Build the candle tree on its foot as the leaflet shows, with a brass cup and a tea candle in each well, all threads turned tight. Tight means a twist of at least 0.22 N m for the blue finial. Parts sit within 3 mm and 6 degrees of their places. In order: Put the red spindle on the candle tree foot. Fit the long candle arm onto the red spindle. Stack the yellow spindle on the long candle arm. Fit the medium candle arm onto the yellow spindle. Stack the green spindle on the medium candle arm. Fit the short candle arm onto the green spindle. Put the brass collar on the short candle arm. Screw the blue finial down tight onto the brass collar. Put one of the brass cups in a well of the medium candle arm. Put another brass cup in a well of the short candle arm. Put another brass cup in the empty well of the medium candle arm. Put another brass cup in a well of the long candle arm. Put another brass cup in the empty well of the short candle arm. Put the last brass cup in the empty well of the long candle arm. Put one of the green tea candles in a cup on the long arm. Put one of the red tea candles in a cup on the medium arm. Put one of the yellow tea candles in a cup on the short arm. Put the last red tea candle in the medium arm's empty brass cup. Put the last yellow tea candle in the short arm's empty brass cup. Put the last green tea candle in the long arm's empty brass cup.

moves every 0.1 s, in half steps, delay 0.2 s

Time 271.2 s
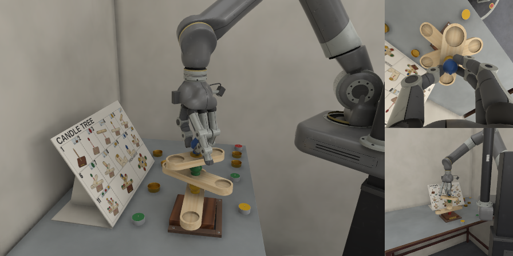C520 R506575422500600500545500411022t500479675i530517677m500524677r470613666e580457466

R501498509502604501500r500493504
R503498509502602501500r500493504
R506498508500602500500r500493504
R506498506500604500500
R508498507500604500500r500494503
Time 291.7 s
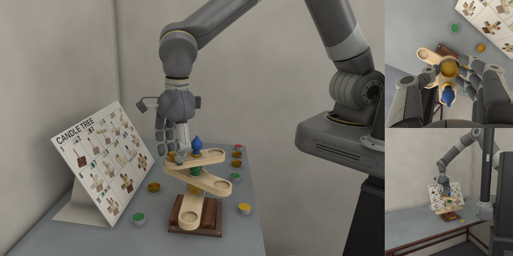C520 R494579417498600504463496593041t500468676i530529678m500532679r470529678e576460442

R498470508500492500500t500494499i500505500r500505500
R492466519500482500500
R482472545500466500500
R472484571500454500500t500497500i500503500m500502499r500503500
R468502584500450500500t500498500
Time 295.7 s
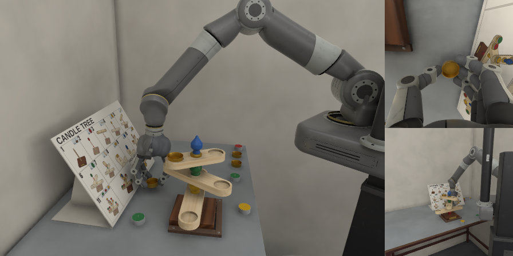C520 R473624457496600500401496511039t500471675i530524677m500533679r470524677e548489467

R498400466501472498500i500502500
R501402456500472500500t500501499r500501500
R508406448500474500500m500497499
R516410440501478498500r500501500
R520416435501482498500t500501500
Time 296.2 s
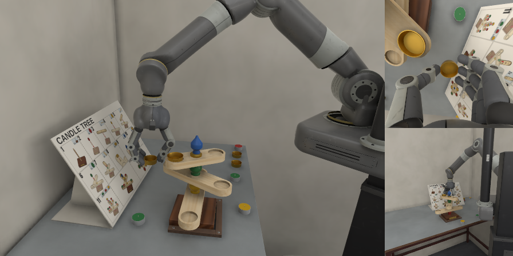C520 R473596448495600500401495488040t500468676i530528678m500531678r470527678e557476466

R526424429501486498500
R533432427501488498500
R541440423498490499500
R550446421498490499500m500498500
R560456422501488498500
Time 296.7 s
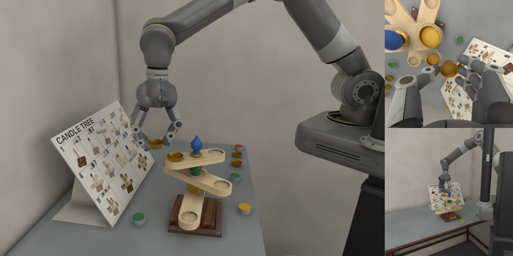C520 R480575429496600499404496472041t500467676i530528678m500531678r470528678e567465459

R569470425501486498500
R580490437500482500500
R591506451498476499500
R594522468499468497500
R588536485501464498500
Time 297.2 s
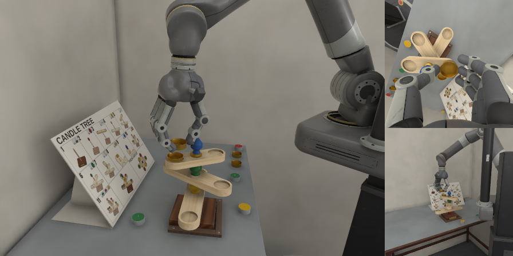C520 R499567409496600499409495459041t500467676i530528678m500531678r470528678e579456453

R576550498500464500500
R567560508498464499500
R557566513499466497500
R543566515501470498500
R526556510500478500500
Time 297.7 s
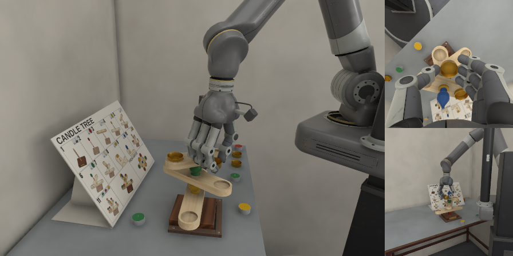C520 R521580407497600497428495430041t500467676i530528678m500531678r470528678e589451453

R513540506500490500500
R505520504
hold
hold
hold
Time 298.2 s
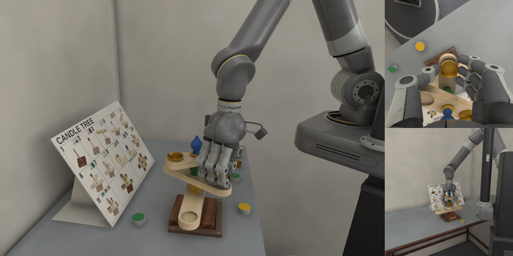C520 R526591409497600497438496421041t500467676i530528678m500531678r470528678e585453454

hold
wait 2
R502506501
R501512503
R499514502
R500512500
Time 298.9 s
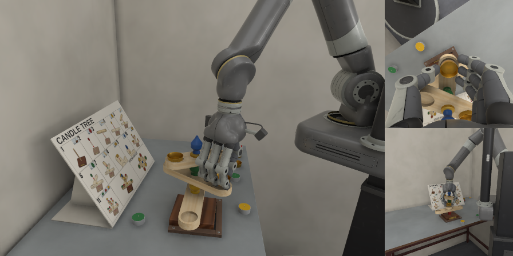C520 R526592409497600497438496422041t500467676i530528678m500531678r470528678e584453454

hold
hold
R499500502
hold
Rt500501500m500498500
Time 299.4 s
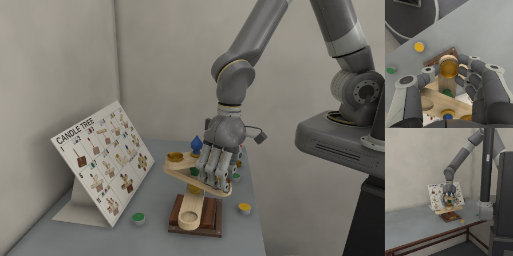C520 R526594409497600497438496422041t500467676i530528678m500531678r470528678e583454454

R500500500500498500500m500499500
Rt500499500i500501500m500501500r500501500
Rt500498500i500503500m500503500r500503500
Rt500496500i500504500m500504500r500504500
R502490501t500495500i500506500m500505500r500506500
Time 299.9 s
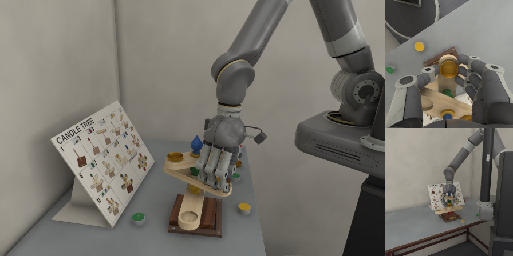C520 R526594410497600497439496421042t500467676i530529678m500532679r470529678e583454454

R504480501i500505500r500506500
R508468507500498500500i500504500
R519458512500496500500t500497499i500504500m500502499r500504500
R535444528500490500500
R549436544500482500500t500498500m500501500
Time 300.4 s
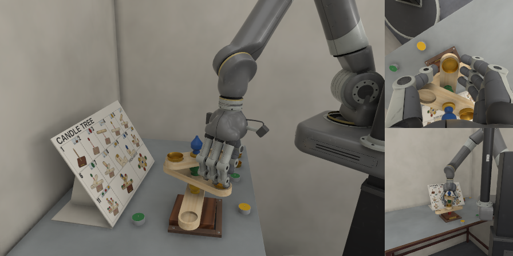C520 R527589410497600497440496420052t500462676i530536678m500537679r470536678e586452455

R555442565501478498500
R553458579501474498500
R547478592501474498500
R540496600501474498500
R531516604501476498500
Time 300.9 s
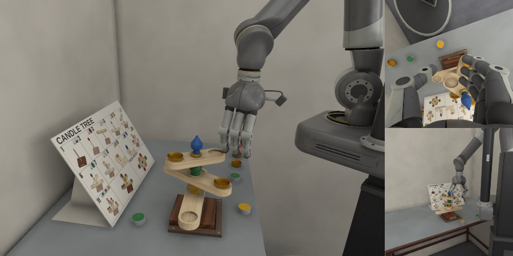C520 R541575427497600496456495410056t500460676i530538678m500538678r470538678e613443454

R520530605501480498500
R515540601501482498500
R513546600503482499500
R514550598503484499500
R512552596503486499500
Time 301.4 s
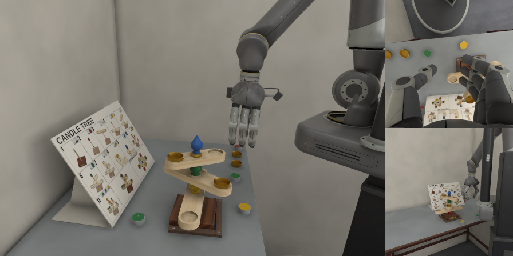C520 R548582455499600495476495403056t500460676i530538678m500538678r470538678e619442454

R511556593504486501500
R511558591504486501500
R514560590502484501500
R512564590502484501500
R511568587502486501500
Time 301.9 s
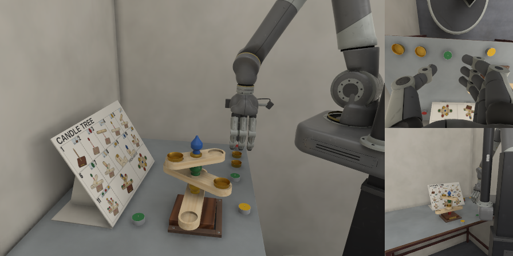C520 R551597481500600496490496401056t500460676i530538678m500538678r470538678e608446470

R511572581502488501500
R507574571504488501500
R506572561504490501500
R505558539502494501500
R502540520
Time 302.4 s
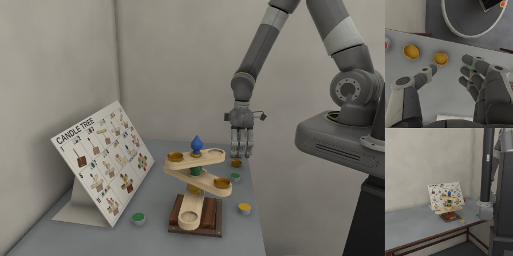C520 R554617503500600496503496400056t500460676i530538678m500538678r470538678e596457492

R498520508
hold
R500500500
hold
R500504500
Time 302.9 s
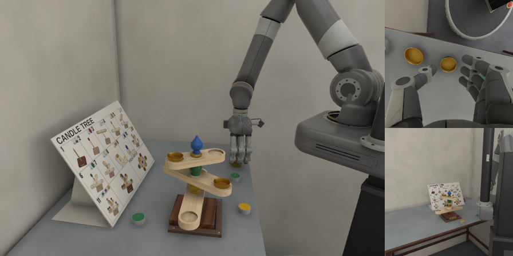C520 R555624507500600496505496400056t500460676i530538678m500538678r470538678e590463499

R500516500
R500526500t500504500i500496500m500495500r500496500
R500528500t500505500
R500524500t500505500i500496500m500495500r500495500
R500512500t500505500i500496500m500495500r500496500
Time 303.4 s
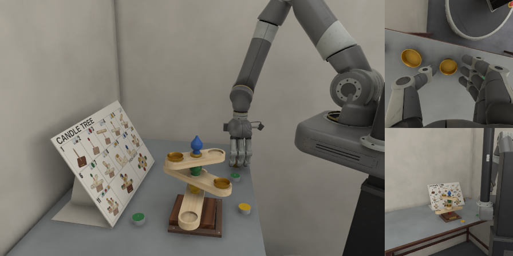C520 R555628507500600496505496400052t500461676i530536678m500536678r470536678e587465500

Rt500501500i500500501m500499500r500500501
Rt500508498i500497499m500496499r500497499
Rt500518495i500491498m500491498r500491498
Rt500526491i500486496m500486496r500486496
Rt500518494i500491498m500487497r500491498
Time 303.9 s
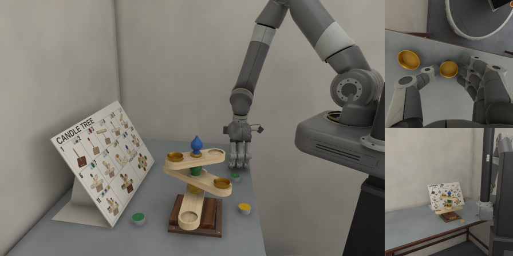C520 R555630507500600496505496400041t500468675i530532678m500531678r470532678e585468501

Rt500511497m500486497
Rt500503500i500502502m500486498r500502502
R500498500t500499501i500505502m500488498r500505502
R500480500500498500500t500499501i500505502m500490498r500505502
R497458495500496500500t500499500i500504501m500492498r500504501
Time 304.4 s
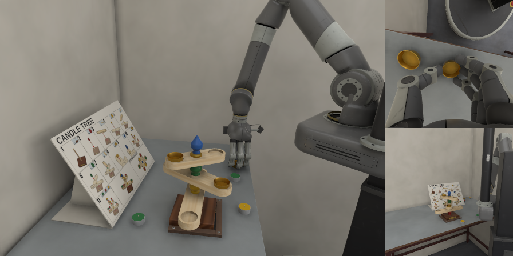C520 R555630507500600496505496400038t500474674i530523676m500535679r470523676e585468501

R485442481500486500500i500503501r500503501
R472438462500474500500t500501500m500494499
R458442445500462500500t500501500i500502500m500495499r500502500
R448448430500450500500
R442454423498446499500t500501500
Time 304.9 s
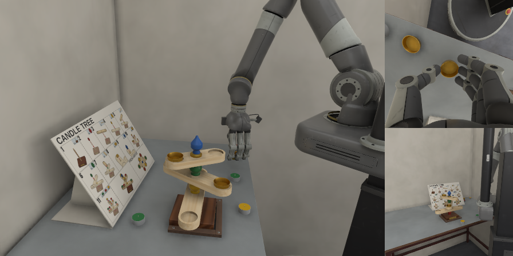C520 R550617501501600497520497402040t500469676i530528678m500532678r470528678e592460495

R439460420498446499500m500496500
R437464420498446499500t500501500
R437468418498448499500e477502474
R436474417500448500500i500501500m500497499r500501500e469508478
R436478417500446500500e464514487
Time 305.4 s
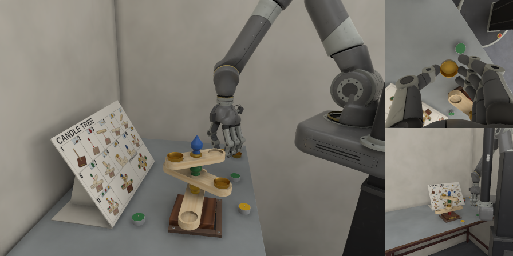C520 R534605479503600497566496425040t500468676i530529678m500531679r470529678e591456486

R435484419498444499500e457520491
R436492422498442499500
R449504436500448500500
R466516456499458502500
R482524478499474502500
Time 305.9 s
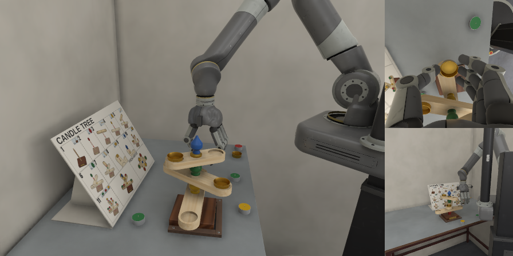C520 R516601457505600499595495469040t500468676i530530678m500531678r470530678e580461482

R492526491499488502500
R499518497
hold
R502500501
hold
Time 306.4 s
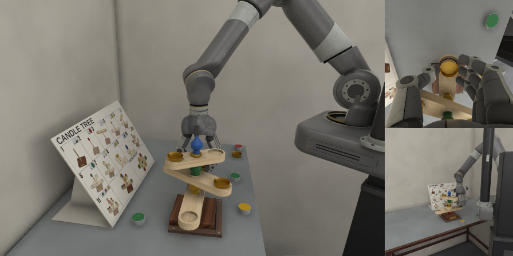C520 R512606452504600500599496486040t500468676i530530678m500531678r470530678e572467482

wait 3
R500504500
R498510499
R499514497
R501514498
hold
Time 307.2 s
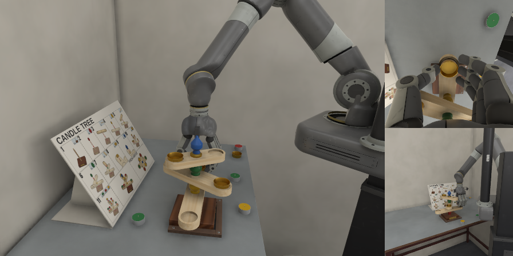C520 R512607452504600500599496486040t500468676i530530678m500531678r470530678e572467482

hold
R499500502
hold
Rm500498499
Rt500501500m500499500
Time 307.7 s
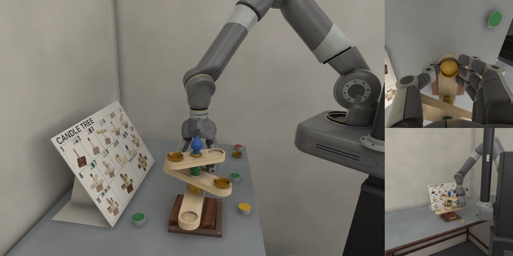C520 R512609452504600500599496486040t500468676i530530678m500531678r470530678e571468482

Rt500499500i500501500m500501500r500501500
Rt500497500i500503500m500502500r500502500
R500498500t500496500i500504500m500503500r500504500
R500490500t500495500i500505500m500505500r500505500
R500482500t500495500m500504500r500505500
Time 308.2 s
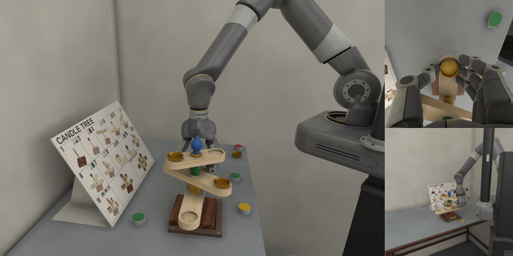C520 R512609452504600500599496486042t500467676i530531678m500532679r470530678e571468482

R503478503500502500500
R506478506500506500500
R513482519500514500500i500501500
R522488536500520500500t500498499i500502500m500501499r500502500
R536496561498526499500
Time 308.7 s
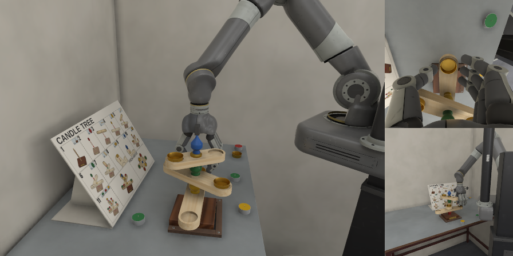C520 R513605453504600500599496484052t500461676i530536678m500537678r470536678e574465482

R549500580498532499500t500499500m500501500
R554504588500532500500
R554508588500528500500
R554512588501528498500
R554512590501528498500
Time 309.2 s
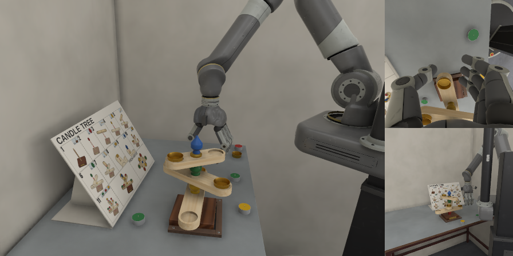C520 R524604470503600498591496459055t500460676i530537678m500538678r470538678e585460487

R554512588500528500500
R554514588502528501500
R553516587502528501500
R554518588501528498500
R553520587501528498500e521508527
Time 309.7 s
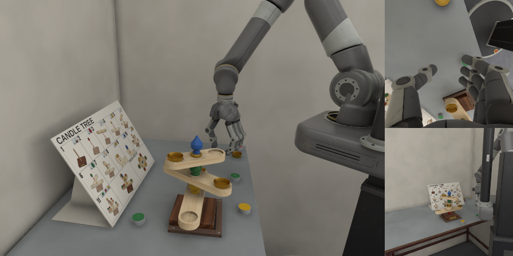C520 R539607495502600497577496436055t500460676i530537678m500538678r470538678e595458494

R551524587500528500500e516510528
R550532582502530501500e512516535
R545538579502532501500e508522540
R534538561502528501500
R524534539503524499500
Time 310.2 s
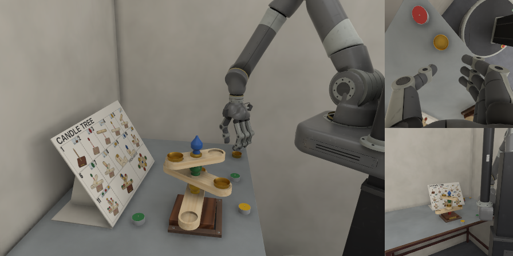C520 R553614519502600497556496417055t500460676i530537678m500538678r470538678e601461503

R513532519501516498500
R504528508500508500500
R501518504
hold
hold
